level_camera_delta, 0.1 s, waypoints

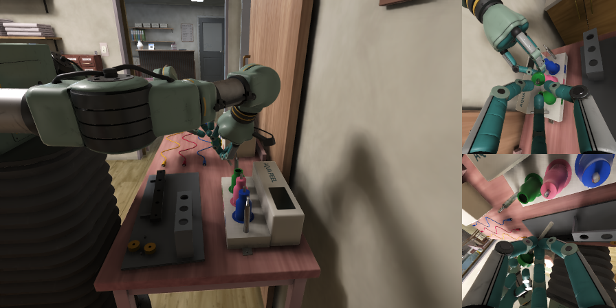R -16 276 613, -30 84 45, -74 9 -66, 1, tips 0 -11 146, 5 5 145, -6 4 145. L -68 234 672, 60 51 -61, -78 22 -59, 20, tips 0 18 146, 15 -9 146, -16 -9 147. Base. Camera 475, 1 42 91, 100 -2 0

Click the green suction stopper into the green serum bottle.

R500500499500500500504t500516491i483488487m516489488 L505502496503502504499t500500500i500500500m500500500 B500500500
